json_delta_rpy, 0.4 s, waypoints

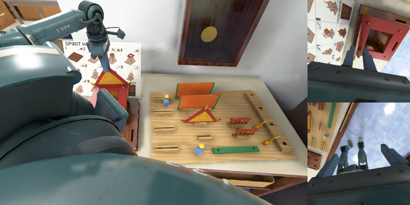R 382 -166 455, 0 0 -100, 0 -100 0, 110. L 277 591 258, 0 1 -100, -64 -77 0, 22. Base. Head 49 49. Camera 81 59 630, 44 50 -75, 75 -66 0

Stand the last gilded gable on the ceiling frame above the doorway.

{"left": {"position": {"x": 5.8, "y": -7.7, "z": 32.5}, "rotation": {"roll": 0.0, "pitch": 0.1, "yaw": 0.0}}}
